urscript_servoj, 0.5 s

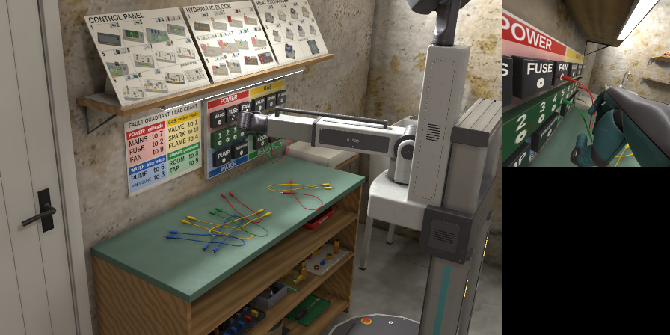R joints -11 90 163 -64 -84 118, 767 -57 273, 45 -38 -81, -15 -93 35, 20, tips 17 21 105, 17 75 105, 7 36 87, -8 31 78, -19 33 70. Torso joints 688. Base. Camera -435 1900 1027, 48 -79 -37, -85 -53 2
servoj([-0.1869, 1.5743, 0.163, -1.1119, -1.4680, 2.0664])
rq_move(201)
set_thumb([0.017, 0.021, 0.105])
set_index([0.017, 0.075, 0.105])
set_middle([0.007, 0.036, 0.087])
set_ring([-0.008, 0.031, 0.078])
set_little([-0.019, 0.033, 0.070])
set_torso([0.688])
set_base([0.000, 0.000, 0.0000])

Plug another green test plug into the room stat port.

servoj([-0.3221, 1.4713, 0.172, -1.0554, -1.5051, 2.2699])
set_index([0.017, 0.076, 0.105])
set_middle([0.007, 0.036, 0.086])
set_little([-0.018, 0.033, 0.071])
set_base([0.000, 0.000, 0.0003])
